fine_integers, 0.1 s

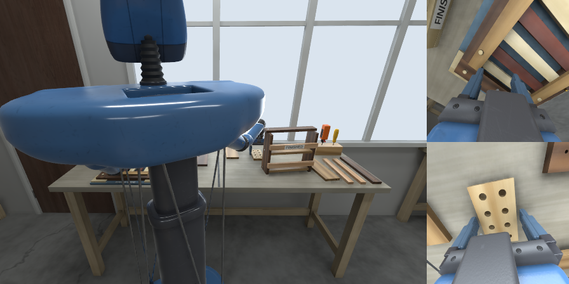R 392 -762 24, 0 0 -100, -46 -89 0, 92. L 672 108 82, 11 -2 -99, -99 -1 -11, 63. Base. Camera -601 124 648, 82 -43 -38, -46 -89 0
39156,-76150,2421,30489,-7489,44,9244,67154,10815,8220,-21807,21698,-1364,6261,0,0,0

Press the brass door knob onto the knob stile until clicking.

39180,-76166,5977,30500,-7490,33,9244,67146,10834,8224,-21808,21699,-1369,6261,-3,-6,-1
